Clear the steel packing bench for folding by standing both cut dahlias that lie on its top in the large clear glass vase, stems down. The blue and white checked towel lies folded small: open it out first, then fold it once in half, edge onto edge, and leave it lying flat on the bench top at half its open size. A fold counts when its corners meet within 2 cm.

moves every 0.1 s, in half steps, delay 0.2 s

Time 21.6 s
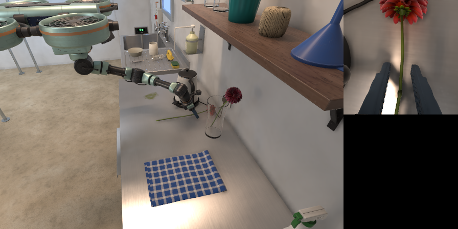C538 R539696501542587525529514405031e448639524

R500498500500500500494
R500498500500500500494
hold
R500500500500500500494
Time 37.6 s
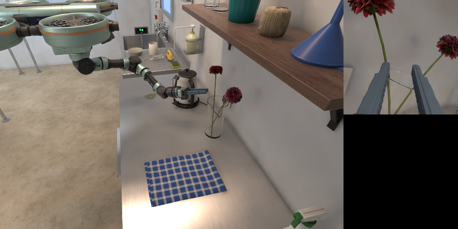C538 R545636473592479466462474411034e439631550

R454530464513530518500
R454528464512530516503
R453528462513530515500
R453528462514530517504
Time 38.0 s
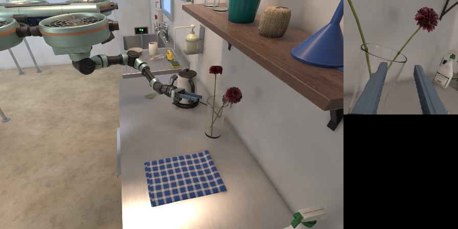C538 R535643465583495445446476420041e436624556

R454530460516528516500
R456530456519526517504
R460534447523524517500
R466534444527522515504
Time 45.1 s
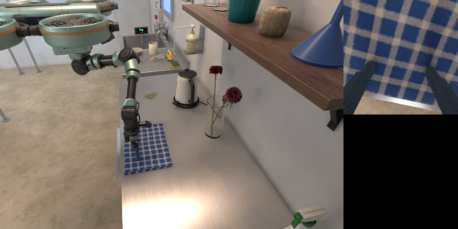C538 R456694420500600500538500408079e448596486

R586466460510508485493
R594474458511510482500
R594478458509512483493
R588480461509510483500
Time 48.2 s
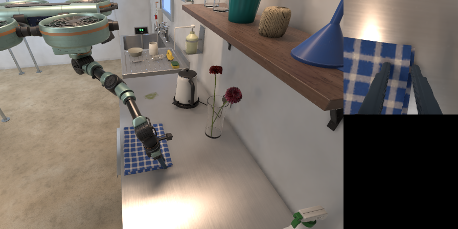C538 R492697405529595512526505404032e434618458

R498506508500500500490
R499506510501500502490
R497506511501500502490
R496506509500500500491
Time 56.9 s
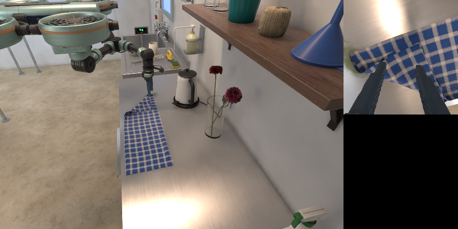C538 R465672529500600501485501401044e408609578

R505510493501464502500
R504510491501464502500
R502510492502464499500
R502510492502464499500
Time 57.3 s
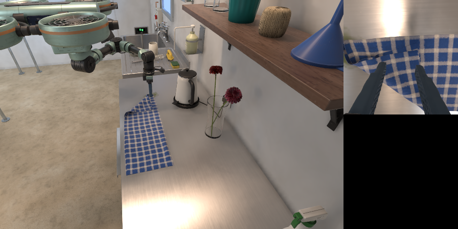C538 R465674527499600501513501401044e410610577

R502510492500464500500
R502512492500464500500
R502512492501464502500
R504510491501464502500
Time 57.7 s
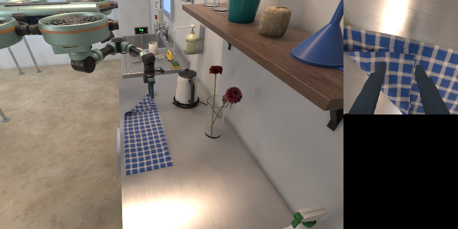C538 R466676525499600501540502408044e412610576

R504510491500464500500
R502510492500466500500
R502510492502466499500
R503510494502464499500
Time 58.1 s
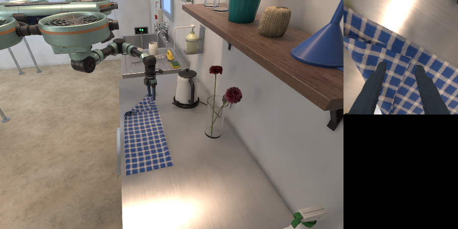C538 R467679524498600501564502423044e414611575

R502512492500464500500
R502514492501466502500
R503528494501474502500
R502542496500482500500
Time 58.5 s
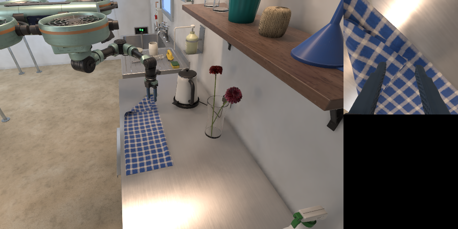C538 R467681522498600501582503443044e416612574

R501530497
R500510500
hold
R500500500
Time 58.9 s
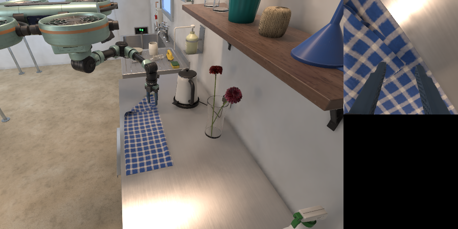C538 R468688521497600501589503455044e417616573

R500504500500500500497
R499524498
R499542498
R499540498
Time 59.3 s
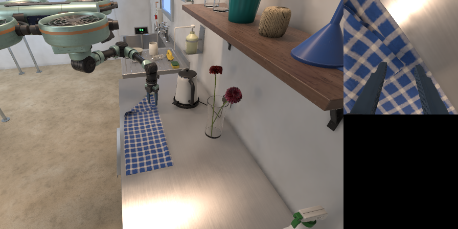C538 R468689521497600501589503455041e417616573

R498530501
R500516500
hold
hold
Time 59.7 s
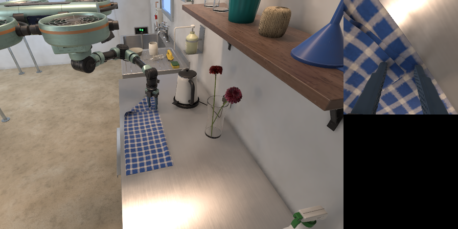C538 R467697521497600501589503455041e417620573

hold
R500502500
hold
R500502500
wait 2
R497502502500500500490
R491502505500500500490
R490502506500500500490
R490502506500500500490
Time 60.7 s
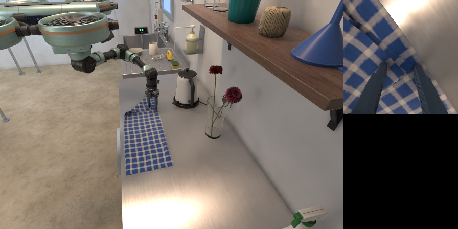C538 R467697521497600502589503455035e417620573

R490502506500500500490
R490502506500500500490
R490502506500500500492
R490502506500500500494
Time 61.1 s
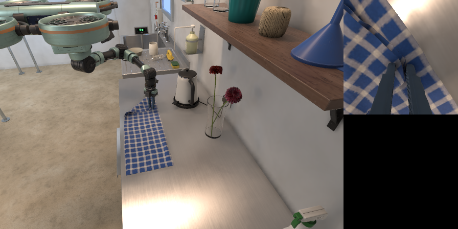C538 R465697522497600501589503455015e415620574

hold
hold
hold
R487474505499500503500
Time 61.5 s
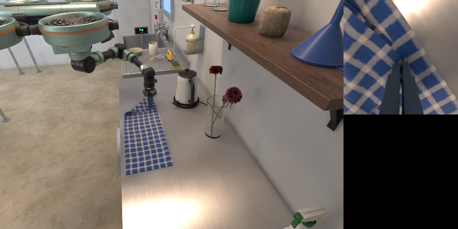C538 R463697523497600501589503455003e413620575

R475446512500500507500e478478515
R463428519498500508500
R450424526495502512500
R438434533494502513500
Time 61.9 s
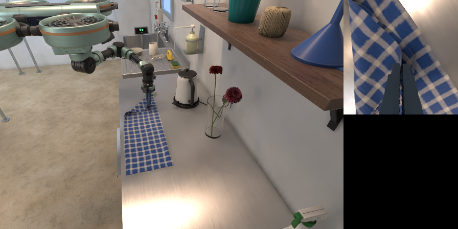C538 R459690525494600501589506455002e411617577

R426452535494502513500
R417474540491502512500
R415496541488500511500
R420522541491500508500
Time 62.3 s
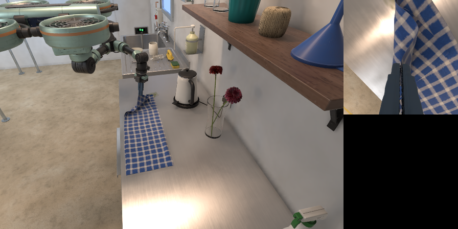C538 R445676532486599496588511453002e398610581

R429540536493502504500
R442548528494502501500
R456548520495500499500
R468544516495500499500
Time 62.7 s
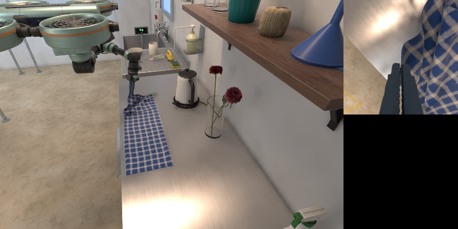C538 R428682540482598489587511452002e377613584

R476540514e464528493
R481540511499500498500e468524493
R483536510499500498500e471516494
R488522507
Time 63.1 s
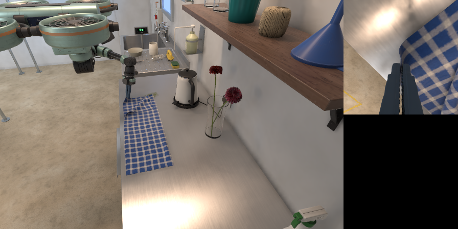C538 R421691544483597486587509452002e365619583

R497506502
hold
hold
hold
R497502502500500500507
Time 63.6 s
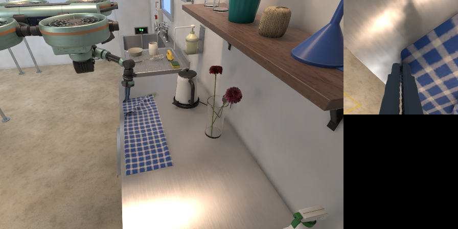C538 R419695545483597485587508452002e361621582

R493504504500500500513
R491502505
R488500507
R475498512495500503500
R467492519492500507512
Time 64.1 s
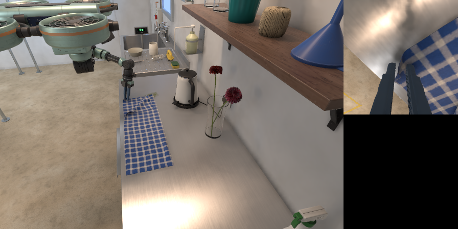C538 R418696545483598486587508452015e360621581

R478462517
R494432510497504502506
R512436500498516501500
R526454492502526499500
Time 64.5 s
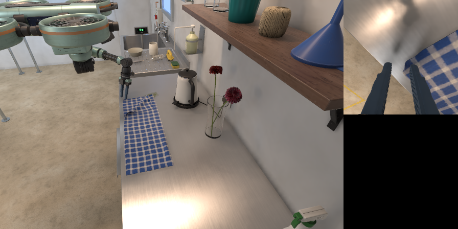C538 R413692549481596482587508451027e354618580

R532474487502532499500
R533486486502534499500
R533490486502536499500
R531492485501534497503e552504507
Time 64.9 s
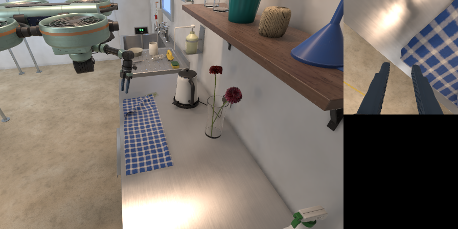C538 R417681548478597486577508437033e361612582

R527494487501530497500
R523494492501524497500
R513496495500514500500
R503500498500504500500
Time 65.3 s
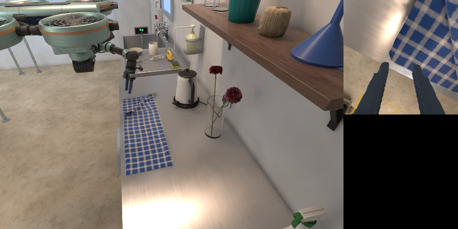C538 R424680544477597493559508420036e372612584

hold
hold
hold
hold
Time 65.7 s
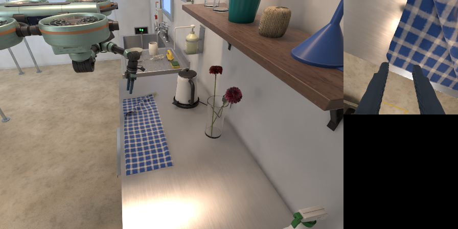C538 R426679544477597494554508416036e375611584

R525492479500510496500
R550482455500520488500
R567476441501526486500
R572474433500530484500
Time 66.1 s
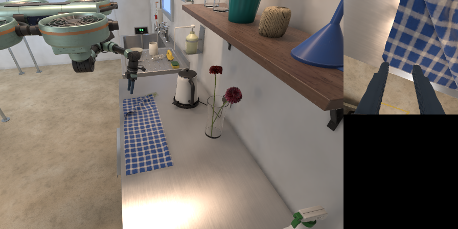C538 R429678541479598495550507414036e378611584

R571476427500532484500
R566478423500532484500
R560480420499532487500
R552482417498534488500
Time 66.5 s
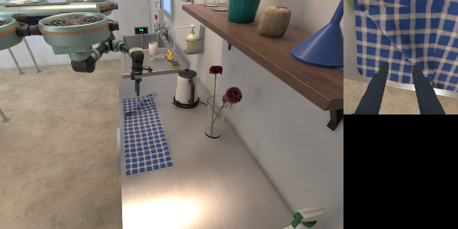C538 R445673526490599500529503404036e397609582

R543486413497534490500e582504458
R534490411499534494500
R527494411500534496500
R520496410500536496500
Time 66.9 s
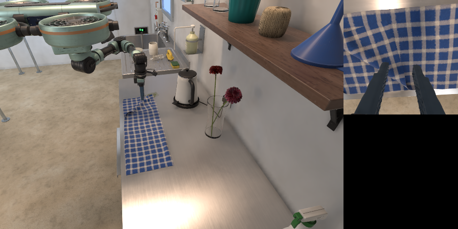C538 R455669507498600500504500400036e417607573

R512498408498536497500
R506498406499536498500
R505500407500536500500
R505500407498536501500
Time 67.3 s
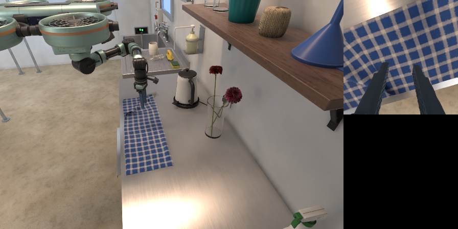C538 R459668487500600500477500403036e433606560

R504500406497536499500
R500500403499534498497
R497502403500534500500
R496504401500536500500
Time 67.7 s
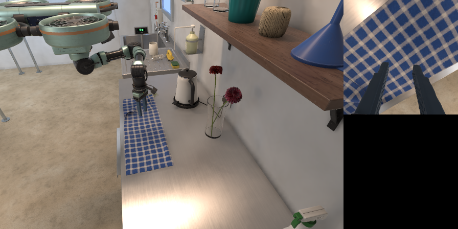C538 R460668466500600500451500413036e445606542

R493504398499536498500
R488504399499536498500e516510403
R484504399499536498500
R482506395499536498495
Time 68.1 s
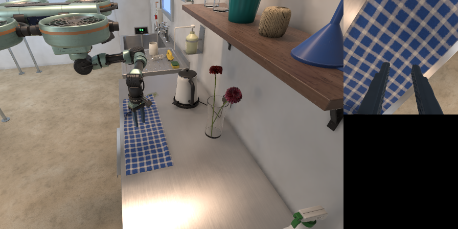C538 R459669444500600501429501429033e452606521

R478506393499536498500
R475508392499534498497
R473508393501534497500
R474506395501534497500
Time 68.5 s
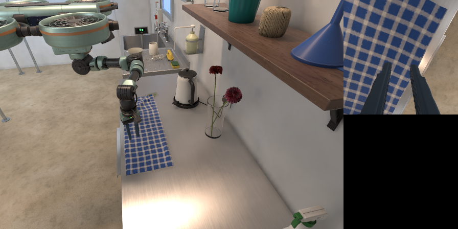C538 R454670420501600501413501451025e453607498

R478506409499530498500
R483506429499524498500
R492502461
R498500488497504499500
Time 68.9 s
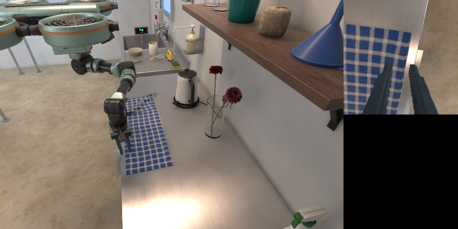C538 R449672399503600502404503473025e446608476

hold
hold
hold
R500510500e500512500
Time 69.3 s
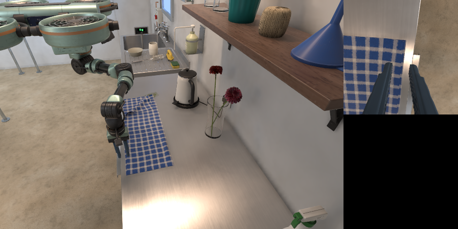C538 R448672396503600501403503477025e443609471

R500526500e500530500
R501540502e499544498
R500546500e499548498
R500548500e499548498
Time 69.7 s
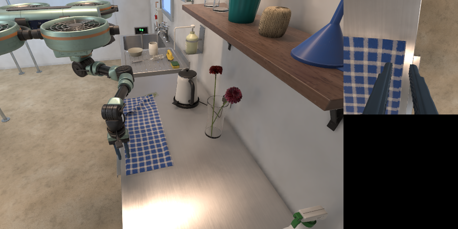C538 R448676396503600500403503477025e443612471

R500538500e500538500
R500524500e500524496
hold
hold
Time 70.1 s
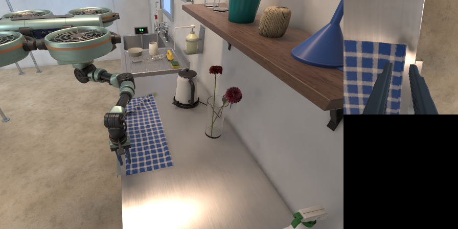C538 R448685396503600500403503477025e443622471

hold
hold
hold
R504522500500500500497
R507542500
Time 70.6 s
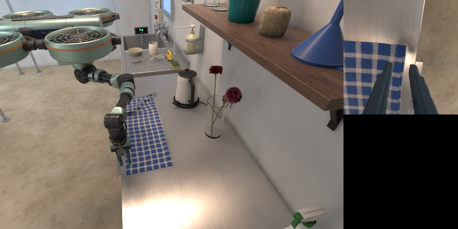C538 R448686396503600501403503477025e443623471

R507546500
R505540501
R504532500
R502522499
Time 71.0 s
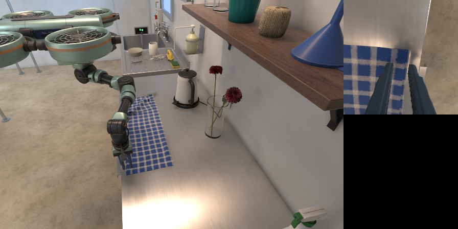C538 R450694396503600501403503477022e443626471

R499512498
hold
R500504500500500500497
R500504500500500500509
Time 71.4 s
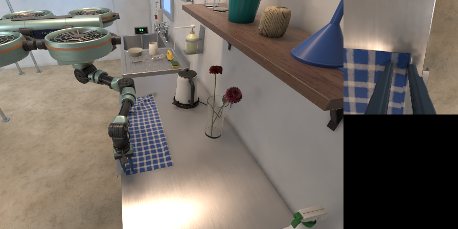C538 R450697396503600500403503477022e443629471

hold
hold
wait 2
R503504501500500500491
R504502502
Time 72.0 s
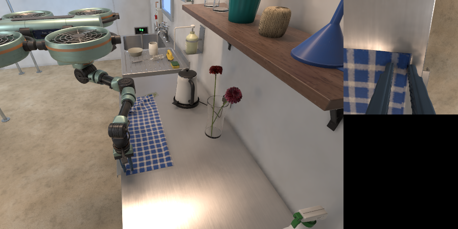C538 R450697396503600500403503477021e443629471

R505502501503500501494
R506504503
R505504501500500500496
R506504503500500500495
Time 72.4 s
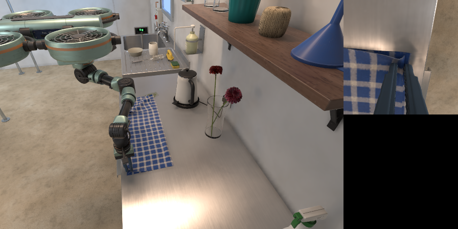C538 R451697396503600501403503477010e443629471

R508506502
hold
hold
hold
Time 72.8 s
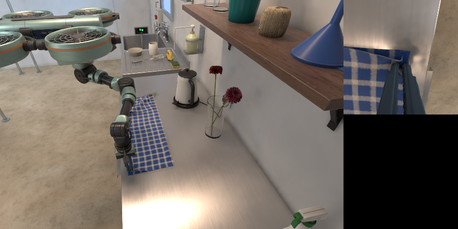C538 R452697396503600501403503477006e443629471

R503508501
R503508501500500500490
hold
hold
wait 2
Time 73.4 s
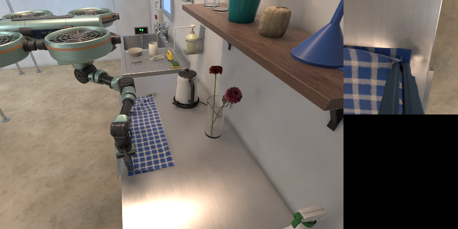C538 R452697397504600500403504477002e444628471

hold
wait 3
R511474507496494498500
R524440514492488493500
R537418520486486492500
